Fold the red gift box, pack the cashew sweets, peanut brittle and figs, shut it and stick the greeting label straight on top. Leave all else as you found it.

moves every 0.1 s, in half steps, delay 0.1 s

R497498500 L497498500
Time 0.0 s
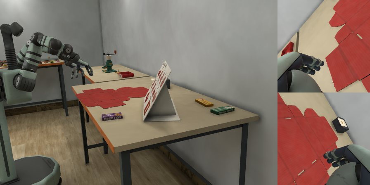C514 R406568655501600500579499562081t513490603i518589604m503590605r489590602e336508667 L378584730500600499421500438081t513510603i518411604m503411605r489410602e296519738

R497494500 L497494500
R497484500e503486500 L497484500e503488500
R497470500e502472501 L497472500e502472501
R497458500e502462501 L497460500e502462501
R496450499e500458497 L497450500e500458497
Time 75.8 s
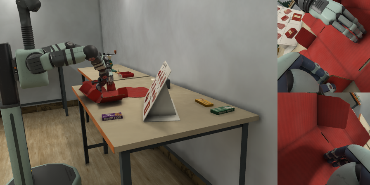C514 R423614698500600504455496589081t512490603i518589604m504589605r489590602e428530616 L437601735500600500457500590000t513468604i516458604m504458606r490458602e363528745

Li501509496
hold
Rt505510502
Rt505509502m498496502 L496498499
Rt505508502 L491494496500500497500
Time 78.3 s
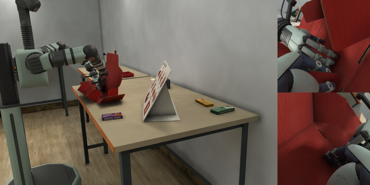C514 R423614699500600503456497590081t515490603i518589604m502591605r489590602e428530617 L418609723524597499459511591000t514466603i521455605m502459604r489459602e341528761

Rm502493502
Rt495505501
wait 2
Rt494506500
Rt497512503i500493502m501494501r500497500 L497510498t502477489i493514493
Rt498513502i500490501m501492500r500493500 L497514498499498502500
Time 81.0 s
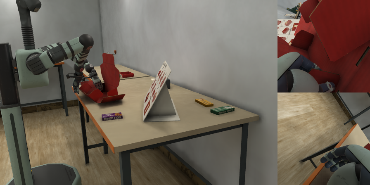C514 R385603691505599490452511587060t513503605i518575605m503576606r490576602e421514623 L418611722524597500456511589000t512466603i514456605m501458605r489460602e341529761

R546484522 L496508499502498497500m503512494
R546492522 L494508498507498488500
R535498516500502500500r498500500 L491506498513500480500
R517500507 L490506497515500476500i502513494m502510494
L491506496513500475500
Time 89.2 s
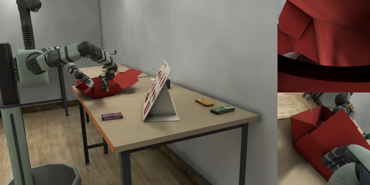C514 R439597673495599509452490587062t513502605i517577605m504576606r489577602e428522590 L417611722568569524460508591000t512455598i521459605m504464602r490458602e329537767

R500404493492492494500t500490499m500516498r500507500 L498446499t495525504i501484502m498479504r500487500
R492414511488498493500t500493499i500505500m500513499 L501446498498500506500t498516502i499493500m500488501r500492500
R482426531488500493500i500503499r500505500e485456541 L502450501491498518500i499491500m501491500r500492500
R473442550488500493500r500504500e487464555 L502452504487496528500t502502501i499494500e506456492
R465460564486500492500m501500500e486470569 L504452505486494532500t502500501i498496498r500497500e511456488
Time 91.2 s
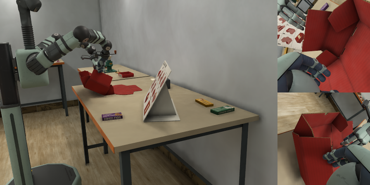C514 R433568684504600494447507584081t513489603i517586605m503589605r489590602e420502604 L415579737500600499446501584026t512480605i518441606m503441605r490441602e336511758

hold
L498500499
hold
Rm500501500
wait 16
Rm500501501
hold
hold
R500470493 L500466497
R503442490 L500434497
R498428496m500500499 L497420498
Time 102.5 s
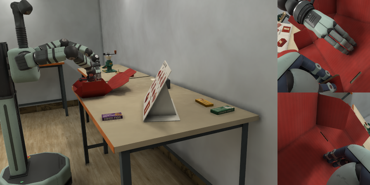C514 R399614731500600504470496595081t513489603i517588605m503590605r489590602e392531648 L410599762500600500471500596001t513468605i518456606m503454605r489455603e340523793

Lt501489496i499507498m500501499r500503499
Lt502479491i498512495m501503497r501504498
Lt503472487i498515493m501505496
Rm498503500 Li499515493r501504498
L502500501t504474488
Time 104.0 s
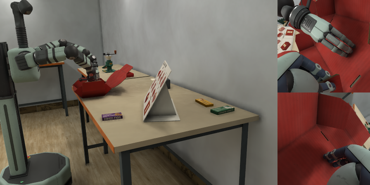C514 R399614731500600503470497595081t513489603i517588605m503590604r489590602e392530649 L407600760511599499471505596000t513466604i518457606m504456604r490456602e335523798

Rt500505500 L468520486498500493500e476508522
Rm498501501 L470522487498500493500e481514519
Rt500506501 L471526489499500494500e483514517
Rm498500502 L476528489499502494500e488518513
L480528490498502496500t505475488m500504499r500502499e493520510
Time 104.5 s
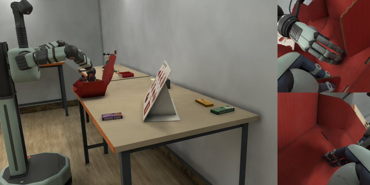C514 R399614731500600503470497595081t513489602i517588605m503591605r489590602e392530649 L400605757520598498471508596000t511466604i518456606m504456604r490456602e329525804

L483526493497502498500e495514506
Rm498500501 L488522493497502498500t506475488i498517492e496510505
Rm498500501 L491518496e502512501
L492512497
hold
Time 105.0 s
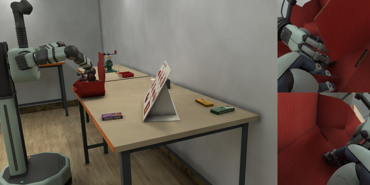C514 R399614731500600504470496595081t513488602i517588605m503590605r489590602e392530648 L398609756524597496473510596000t512466604i519456606m504456604r490457601e327529806

Rt499506502m498500501
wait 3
Rt499507501
Rt499506501
Rt499510503i500499500m499500500r500498500
Rt500512503i500495501m500495500r500495500 L494508498500500503500
R498522496t500513502i500493500m500492500r500492500 L496510499t507475487i497518491
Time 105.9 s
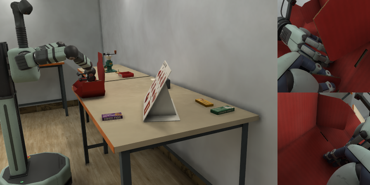C514 R399614731500600504470496595081t512488602i517587605m503590605r489590602e392530648 L398609756524597496472510596000t512466604i519456606m504456604r490457601e327529806

R490488493494500501500t500512502i500492499m500489500r500490500e499492494 L498510499
R480442490493500500500i500492499m500487501r500494500e495462484 L500510500
R462410491496500499500t500508501i500499500m500495501r500494500 L500508500
R440408488496500499500i500499500m500496500 Lt505478489i498520490m500505497r500501500
R421426486494500498500t500507501i500495500m500499500
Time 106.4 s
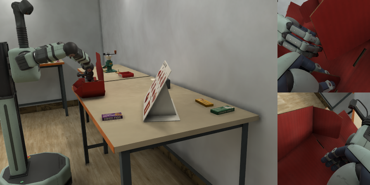C514 R395604729500600500470500595065t512500604i517577605m503578605r489578602e391523645 L398610756523597496473510596000t514464604i517455606m504455605r490457601e327529806

R411444486494500498500t501500500i501500500m500499500
R402464485494500498500t500501500i501500500m500499500
R396482486494500498500t500499499
R397508491496498499500e497492525
R405532497496498499500e502510544
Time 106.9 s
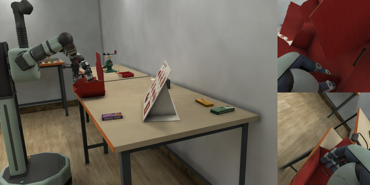C514 R370590725502600495471506595059t513504605i518575605m503576605r489576602e386509643 L399610756524597497472510596000t514465604i519455606m504456604r489456602e327529806

R430562508494500498500t500499500e509530562
R460582518494500498500
R494562518
R522526514
R539494511
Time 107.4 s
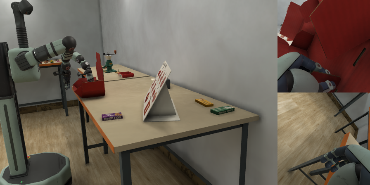C514 R355605728504599490470511595060t513503604i518575605m503576605r489576602e388517657 L398610756524597496472510596000t514465604i519455606m504456604r489456602e328529806

R543474509
R546470512
R548478513
R548486513 L496506499503500492500
R543494512 L494506498507500480500t503478489i497521490m500504498r501502499
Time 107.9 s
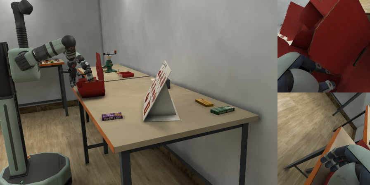C514 R366601732504599490470510595060t513503604i518575605m503576605r490576602e387515655 L398610756524597496472510596000t514465604i519455606m504456604r489456602e327529806

R528498509 L491506498510500473500
L492504497510500470500
L492504497510500470500
Rr498501501 L492504497510500470500
Rr497501501 L492504497511500471500
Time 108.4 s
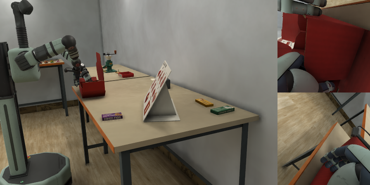C514 R373600734504599490469510595060t513503604i518575605m503576605r491576602e387515655 L398610756547588504474509596000t512465604i517455606m503455605r490456602e321531810

L492506497510502470500
L491506496511502468500
Rr497500500 L491508496512500467500e482538511
R501500498 L490512497509500477500
Lt503475488i499516492m501505497
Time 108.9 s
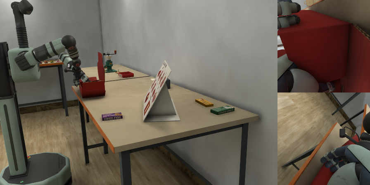C514 R373600734504599490469510595060t513503604i518575605m503576605r490577603e387515655 L399609756571570511476508597000t513466604i517456606m503456604r490456602e316536813

Rr498500499
Rr498499499
R500498497
R495490466502504501500e504498461
R487478426504506501500e503492418
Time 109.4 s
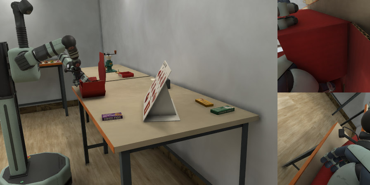C514 R373600733504599490469510595060t513503604i518575605m503576605r490577602e387515655 L399609756571569513476507597000t513466604i518456606m504456604r490456602e316537813

R485474402506506502500e498490392
R489478397506506502500r501500500
R496482398504506501500
R502484400504506501500
R506484400504506501500
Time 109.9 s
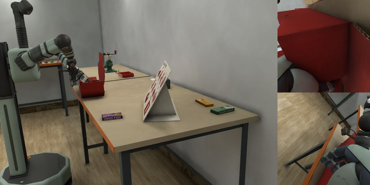C514 R371595709502600495475505597060t513503604i518575605m503576605r489576602e385512627 L398609755571569513476507597000t513466604i518456606m504456604r490456602e316537813

R509486400504506501500
R514488401506506502500e437540379
R520490403505506504500 L493518502502502494500
R527492403503506502500
R530494405504506501500
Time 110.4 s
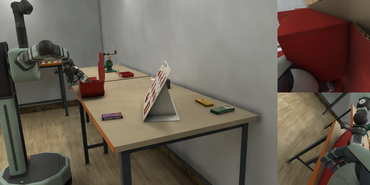C514 R374591682501600501480499598060t513503604i518575605m503576605r489576602e370520594 L398609755572569513476507597000t513466604i518456606m504456604r490456602e316537813

R538496409504506501500
R547498413504506501500
R559500420504506501500
R569502429503506502500
R581506448503506502500
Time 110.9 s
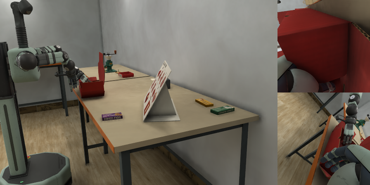C514 R386591657500600507485493599060t513503604i518575605m503576605r489576602e352535578 L398609755572569513476507597000t513466604i518456606m504456604r490456602e316537813

R588510468504506501500
R592514493503506500500
R594514517503506500500
R587514537504506501500
R578514553506506499500e564494558
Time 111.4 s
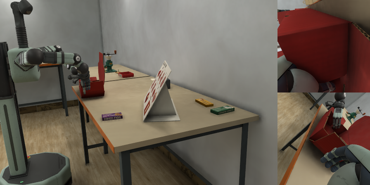C514 R411594651499599511491489599060t513503604i518575605m503576605r489576602e362528585 L398609755572569512476507597000t513466604i518456606m504456604r490456602e316537813

R545512568507494500500
R507510578510480500500
R488496580510472500500
R484482575509470502500
R484474565507478500500
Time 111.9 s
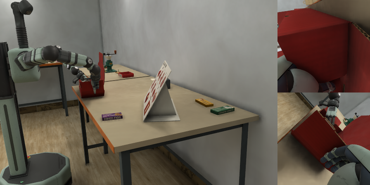C514 R420596671495598519477481595060t513503604i518575605m503576605r489576602e379526603 L398609755572569512476507597000t513466604i518456606m504456604r490456602e316537814

R485472554506492499500
R488480533
R494492511502500501500
Rm500501500
hold
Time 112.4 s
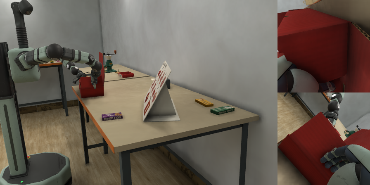C514 R418591681494597522471477593060t513503604i518575605m503575605r489576602e380525606 L398609755572569512476507597000t513466604i518456606m504456604r490456602e315537814

R499498502
hold
R498498503
R498498506
hold
Rm500502500
hold
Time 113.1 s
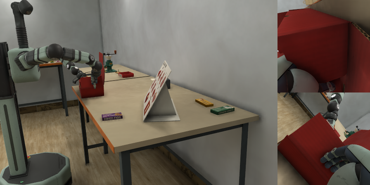C514 R418591681493597522471477593060t513503604i518575605m503575605r489576602e380525606 L398609755572569512476507597000t513466604i518456606m504456604r490456602e315537814

hold
R483490527502502501500
R468484551503504500500
R468490561e509506512
R476500559e517510525
R481514556496500499500
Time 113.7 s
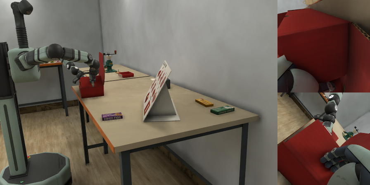C514 R412589691494597523473476593060t513503604i518575605m503576605r489576602e382526608 L398609755572569512476507597000t513466604i518456606m504456604r490456602e316537814

R484528553490500497500i499501500
R486540547484500495500m500501500
R488546536479500495500
R494532518
R496512505m500501501
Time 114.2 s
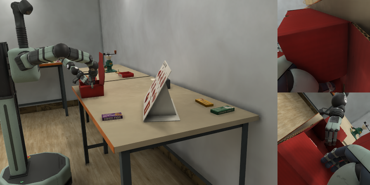C514 R409598703497599511472488595060t513503604i517575605m503576605r489576602e387525620 L398609755572569512476507597000t513466604i518456606m504456604r490456602e316537813

R498502499498500499500
Ri501500500
hold
hold
Rm500499500
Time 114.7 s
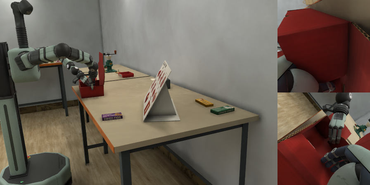C514 R409598703497599510472489595061t513503604i518575605m503577605r489576602e387525620 L398609755572569512476507597000t513466604i518456606m504456604r490456602e316537813

R498506503502500501500t500503500i500497500m500497500r501496501
R497524508504500501500t500506500i500495500m500495500r501494501
R498536509506500502500i500495500m500495500
R498538503t500501500i500499500m500498500r500495500
R498532499500500500500t500511500i499498500
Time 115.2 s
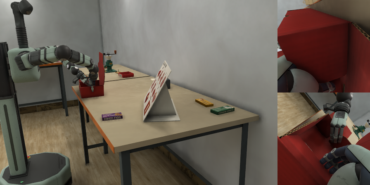C514 R409603704496599514472486595057t512502604i518571605m503572605r490571603e388528620 L398609755572569513476507597000t513466604i518456606m504456604r490456602e316537813

R500526497497500498500t501511500
R500520497494500498500t501512500i500496500m500499500
R500516497493500500500t501511500i500495500m500497500r500498500
R500512497491500498500t500511500i500494500m500496500
R498510499488500496500t500512499i500493499m500495499
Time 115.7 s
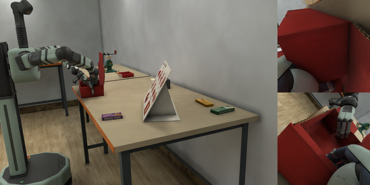C514 R409609702497600509472490596047t513509604i518568605m503570605r490568602e389530622 L398609755572569512476507597000t513466604i518456606m504456604r490456602e316537813

R498508499486500495500t500513498i500493499m500495499r500498500
R500506497488500496500t500514498i500492499m500495499
R500504497488500496500t501514498i500493499m500496500r500498500e504496515
R500502497488500496500t501514498i500492499m500496500r500497500
R498502499490498497500t501514498i500491499m500496500
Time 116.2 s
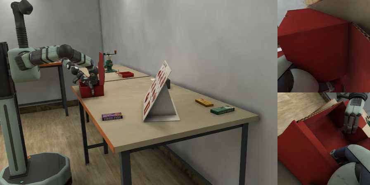C514 R410610700501600498472502596032t513518604i518561604m503563604r490565602e389527625 L398609755572569512476507597000t513466604i518456606m504456604r490456602e316537813

R498502499491498498500t501514498i500491499m500496500r500497499
R500502500492500497500t501515496i500491498m500495499r500497499
R500500500494500498500t501516496i500491498m500495499
R499500502496500499500t501517495i499491498m500495499r500498500
R499498502t501516496i499492498m500496500r500498500
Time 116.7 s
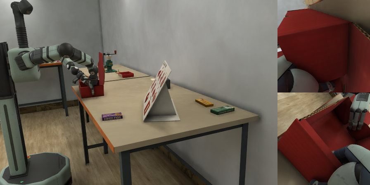C514 R410611699503599490472510596015t513526603i518552604m503556603r490561601e390525628 L398609755572569512476507597000t513466604i518456606m504456604r490456602e316537814

R498498503t502517495i499492498m500496500
R498500503t502516494i500491497m500496499r500498500
Rt502517494i500490497m500495499r500498500
R498500503t502517493i500491497r500498500
Rt502518493i500490497m500497500r500498500
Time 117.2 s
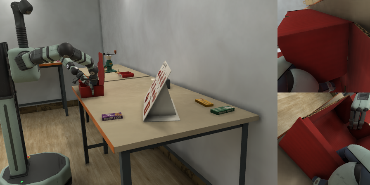C514 R410611698503599490473511596005t512531602i517548603m503550603r490558601e390525628 L398609755572568512477507597000t513466604i518456606m504456604r490456602e315537814

R498500503t503520491i500488495m500496499r500497500
Rt503521491i499487495m500495499
R499500502t503523489i499486494m500495498r500497500
Rt503524489i499485494m500494498r500497500
hold
Rt503524488m501493497r500497499
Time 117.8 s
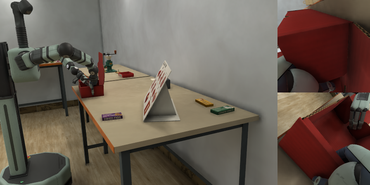C514 R411611698503599490473510596004t512532603i519548604m503549603r490554601e389525628 L398609755572568512476507597000t513466604i518456606m504456604r490456602e315537814

hold
hold
R498508499515498503500t502516494i497491496m500496498
R498514496528498509500t500503499i499498499m499499499r500501500
R499518494534500511500t499500500i501501500m499501500
R499522494530500510500t500499500i501501500m500501500r500502501
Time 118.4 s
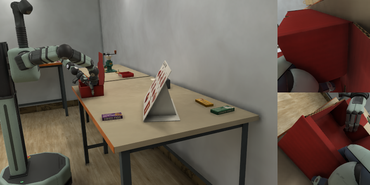C514 R411611698500600501472499596005t513531603i519548604m504548603r490551601e389528623 L398609755572568512476507597000t513466604i518456606m504456604r490456602e316537814

R501520496522500507500i501501500m500501500
R500524493512502504500
R502530491r500499500
R500534490502500504500t500506498r500498500
R500536490502500504500t500508498
